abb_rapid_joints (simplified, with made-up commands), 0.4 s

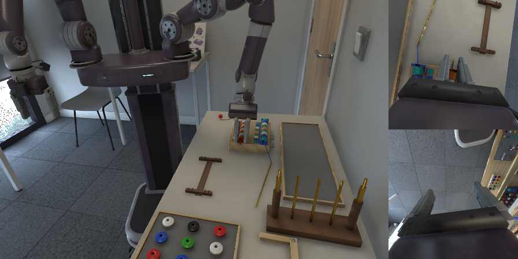R joints 17 0 40 117 0 23 -17, 317 -266 204, 0 0 -100, 0 100 0, 94. L joints 62 63 0 131 120 40 -21, 309 394 60, 55 -15 -82, -24 -97 1, 22. Torso joints 781. Base. Camera 1039 290 519, -87 -6 -49, -3 100 -8
T_ROB_R: MoveAbsJ [16.9,0.2,39.6,117.0,0.1,23.2,-17.0], v10, fine, tool0;
T_ROB_R: g_MoveTo 94.0;
T_ROB_L: MoveAbsJ [62.2,63.4,0.0,130.7,120.4,40.3,-20.7], v10, fine, tool0;
T_ROB_L: g_MoveTo 21.8;
Set_torso [780.6];
Set_base [0.0,0.0,0.0];

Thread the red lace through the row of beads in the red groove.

T_ROB_R: MoveAbsJ [16.9,0.2,39.6,117.0,0.0,23.3,-17.0], v10, fine, tool0;
T_ROB_L: MoveAbsJ [62.0,64.1,0.3,130.1,121.0,40.6,-21.2], v10, fine, tool0;
Set_base [0.0,-0.1,0.0];
